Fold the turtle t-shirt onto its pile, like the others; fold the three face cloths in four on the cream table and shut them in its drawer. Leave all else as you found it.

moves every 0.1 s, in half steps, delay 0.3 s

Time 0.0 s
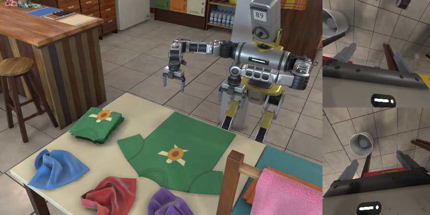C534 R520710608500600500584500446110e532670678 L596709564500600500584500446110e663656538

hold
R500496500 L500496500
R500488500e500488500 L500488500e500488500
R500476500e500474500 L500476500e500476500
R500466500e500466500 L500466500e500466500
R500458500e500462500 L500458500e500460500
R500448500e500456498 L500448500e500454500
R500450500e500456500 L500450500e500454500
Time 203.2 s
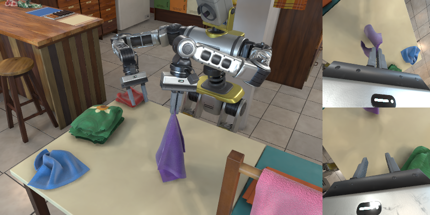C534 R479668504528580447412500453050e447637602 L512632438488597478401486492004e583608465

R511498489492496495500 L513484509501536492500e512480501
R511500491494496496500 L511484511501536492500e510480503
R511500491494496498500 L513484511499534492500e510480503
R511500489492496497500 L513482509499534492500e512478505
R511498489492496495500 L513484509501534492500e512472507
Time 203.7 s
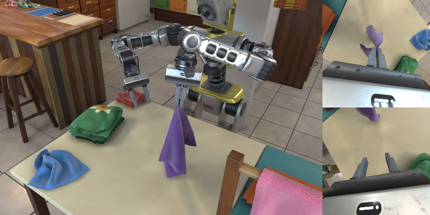C534 R482668501534575444414501449050e447639601 L516627441489598483403493525004e587602466

R509498489494496496500 L513484511501534492500e510478505
R511500491494496496500 L513490509500534494500e512488501
R511502491494496496500 L512496507500534496500e514494499
R511502491 L514498507500534496500e514496497
R509502491496498498500 L514498507500534494500e516488501
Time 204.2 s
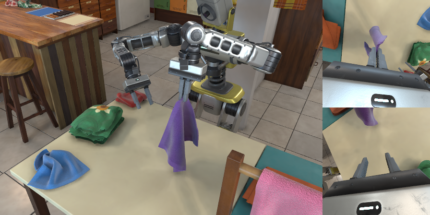C534 R485668498538571441416500446050e447641600 L520623444491598485416500555004e590597467

R509502491494496496500 L514500507500534494500
R509500489494496496500 L512498507500532496500
R511500489496498496500 L512500505500532496500
R511502491496498498500 L514500505500534494500
R509502491494496498500 L514498507500534494500e512494501
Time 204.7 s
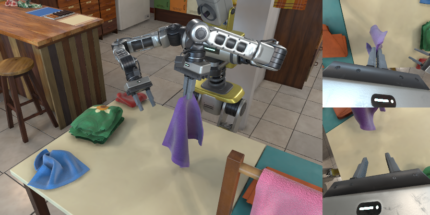C534 R488668496543566439418501443050e448643598 L523623445491599488438504579004e594595466

R509500491494496496500 L514498507500534496500e516486503
R511500491494498496500 L514498507500534496500e514490501
R511502489496498496500 L514498507500534496500e510498499
R509502489496496498500 L514500507502534494500e510494501
R509500491494496498500 L514500505500534494500e512486505
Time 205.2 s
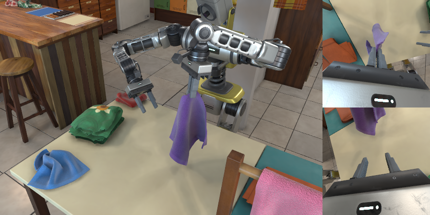C534 R491668493547562437419501441050e449645597 L527622447492599491467506594004e597594466

R511500491494498496500 L512498507500534496500
R511500491496498496500 L514498507500534496500
R509500491496496498500 L514498505500534494500e510494503
R509502491494496498500 L514498505500534494500e510486505
R509502491494498496500 L514498507500534496500e510492503
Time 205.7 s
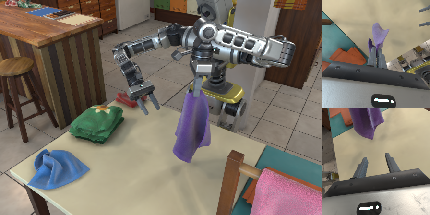C534 R494669490551557436421501439050e450647595 L531622449494600494499506600004e600592466

R511500491496498496495 L514500507500534496500
R513500489496496496500 L514500507500534496500
R511502487494496496500 L511498509502534498500e512494501
R511502489494496496500 L511500509502534498500e514488505
R515500489494496496500 L511500509500536498500e514492503
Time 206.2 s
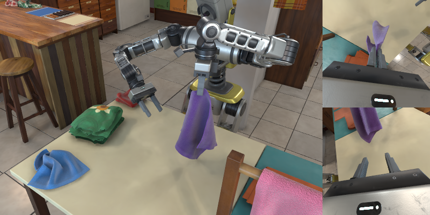C534 R496669487554553435423501436045e451650592 L535622451497600495531505595004e603591467

R513502487494496496500 L511500509500536498500
R513502487494496496500 L511498509500534498500
R513500487494496494500 L511500509502534498500
R511500487496496494500 L511500509502536498500e510498501
R513502489496496496500 L511500511500536498500e514488505
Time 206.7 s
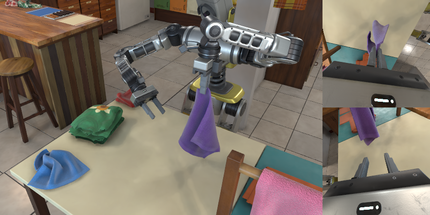C534 R500669483559547434426500433045e453653589 L538622453498600497561504579004e607590467

R513502489494496496500 L511500511500536498500e514492505
R513502489494496496500 L511500509502536498500
R513502487494496496500 L512500507502534498500
R513500487494498496500 L511500509500534498500
R513500489494496496500 L511500511500536498500e512496503
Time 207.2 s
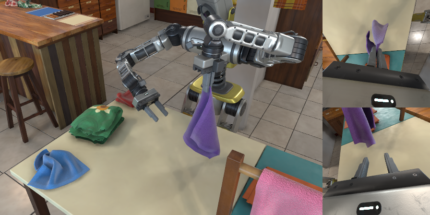C534 R503670480564541435428501430045e455657586 L541622456498600498584502554004e610589467

R513500489496496494500 L511500509500536498500e514488507
R513502487496496494500 L511498509502534498500e512494503
R513502487494496496500 L511500509502534498500e510502499
R513500489494496496500 L509500509500534500500
R508500495 L508500505500520500500
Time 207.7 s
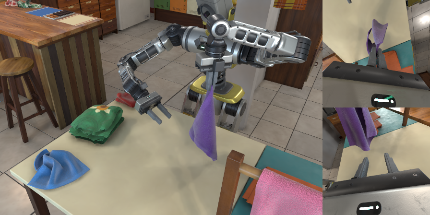C534 R507670477568534436431501428045e458661582 L544622458500600499597501523004e613588468

R502500498
L500500500
hold
L500500500500502500500
hold
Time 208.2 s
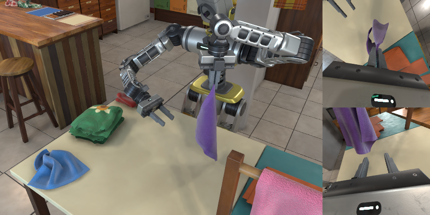C534 R509670475571531436433500426045e459662581 L546622459500600500600500505004e614589467

hold
hold
hold
hold
hold
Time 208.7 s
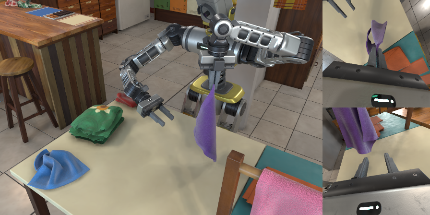C534 R509670475570531436433500426045e459662581 L546622459500600500600500504004e614589467

hold
hold
hold
hold
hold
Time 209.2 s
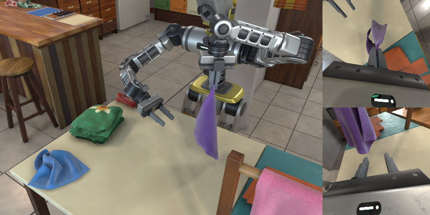C534 R509670475570531436433500426045e459662581 L546622459500600500600500504004e614589467

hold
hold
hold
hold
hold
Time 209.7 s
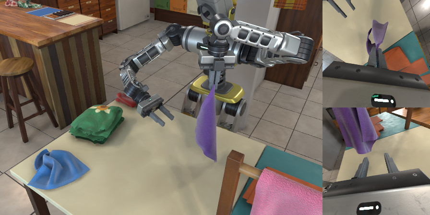C534 R509670475570531436433500426045e459662581 L546622459500600500600500504004e614589467

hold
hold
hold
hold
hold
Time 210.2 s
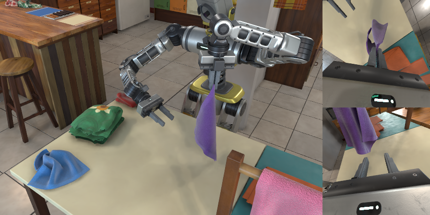C534 R509670475570531436433500426045e459662581 L546622459500600500600500504004e614589467

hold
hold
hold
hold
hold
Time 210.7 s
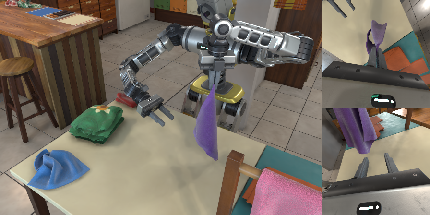C534 R509670475570531436433500426045e459662581 L546622459500600500600500504004e614589467

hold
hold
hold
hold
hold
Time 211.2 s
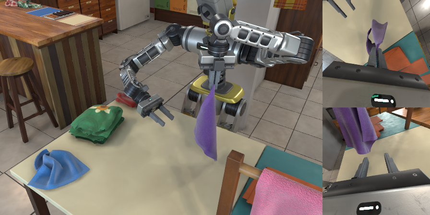C534 R509670475570531436433500426045e459662581 L546622459500600500600500504004e614589467

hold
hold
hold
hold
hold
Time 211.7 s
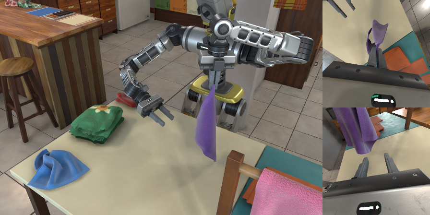C534 R509670475570531436433500426045e459662581 L546622459500600500600500504004e614589467

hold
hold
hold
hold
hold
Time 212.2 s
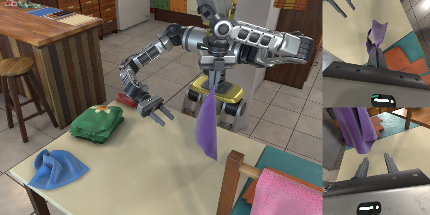C534 R509670475570531436433500426045e459662581 L546622459500600500600500504004e614589467

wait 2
R502500502498502500500 L498500496500490500500
R504500504498504498500 L497500492500482500500
R504500506498506498500 L495500492500478500500
R506500506498504498500 L497500492500478500500
R506500506498504498500 L497500492500478500500
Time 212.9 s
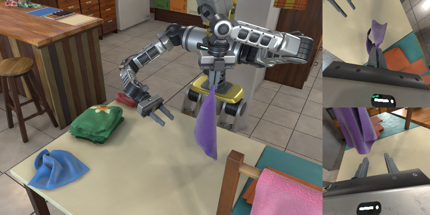C534 R509670475570530435432500427045e459663582 L546622459500600500600500510004e614589467

R506500506498504498500 L497500492500478500500
R504500506498506498500 L497498492498476500500
R506500506 L497498490498476500500
R506500506498504500500 L497500490500478500500
R506500504496504498500 L497500492500478500500
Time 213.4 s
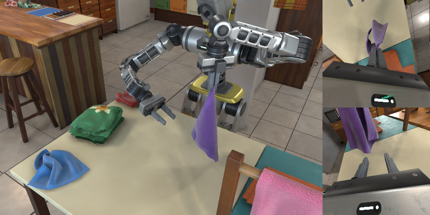C534 R510670477567528431429500430045e459663585 L545622456500600500595500530004e613588468

R504502504498504498500 L497500492500476500500
R504500506498506498500 L495500490500476500500
R506500506 L495500492500478500500
R506500506498504498500 L497500492500478500500e496492506
R504500506496506498500 L497500492500478500500
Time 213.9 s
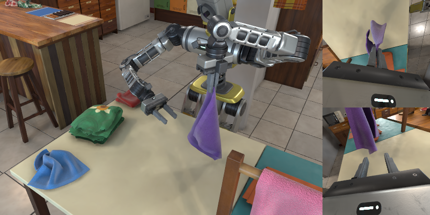C534 R512670478565525428426500433045e459664588 L544622454500600500586500551004e611588468

R504500506 L497498492500476500500
R506500506498504498500 L497500492500476500500
R506500504498504498500 L497500490500478500500
R506500504498504498500 L497500490500478500500
R504500506498504498500 L497500492500478500500
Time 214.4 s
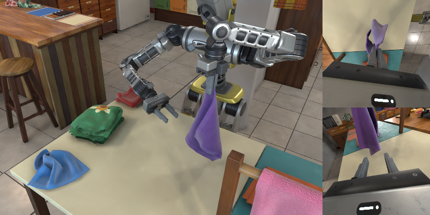C534 R513670480562522425423500436045e458665590 L543622451500600500573500568004e609587469

R504500506498506498500 L497500492500478500500
R506500506498506500500 L497500492500476500500
R506500506498504500500e495492508 L497500492500476500500
R504500506498504498500e495494508 L497500492500478500500
R504500506498504498500 L497500492500478500500
